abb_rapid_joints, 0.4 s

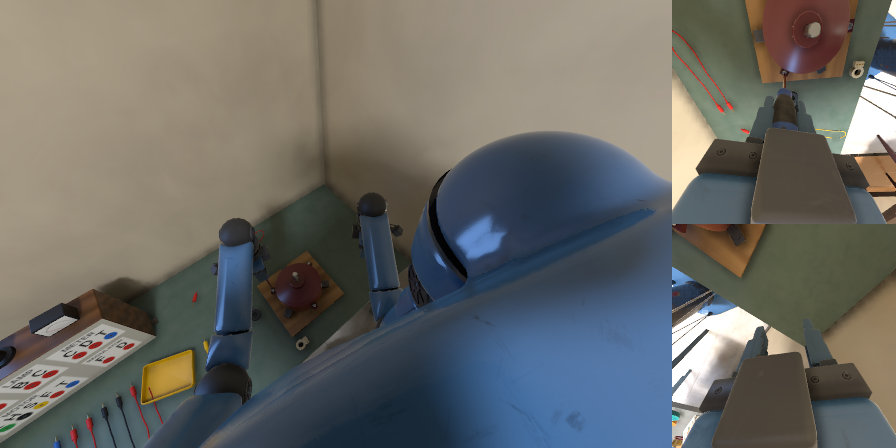R joints 31 -4 117 0 -113 -80, 352 -380 201, 0 0 -100, 75 -66 0, 52. L joints -35 22 86 0 -108 -69, 480 -61 222, 0 -1 -100, -97 24 0, 30. Torso joints 817. Base. Camera 86 -45 951, 44 -35 -83, -62 -78 0
T_ROB_R: MoveAbsJ [31.1,-4.2,116.8,0.0,-112.5,-80.1], vmax, fine, tool0;
T_ROB_R: g_MoveTo 51.6;
T_ROB_L: MoveAbsJ [-34.6,22.5,86.0,0.3,-108.2,-69.5], vmax, fine, tool0;
T_ROB_L: g_MoveTo 29.7;
Set_torso [817.0];
Set_base [0.0,0.0,0.0];

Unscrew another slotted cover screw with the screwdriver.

T_ROB_R: MoveAbsJ [31.0,-4.2,116.7,0.0,-112.5,-80.0], vmax, fine, tool0;
T_ROB_L: MoveAbsJ [-34.5,22.5,84.6,0.4,-106.9,-81.0], vmax, fine, tool0;
T_ROB_L: g_MoveTo 20.1;
Set_base [0.0,0.2,0.0];
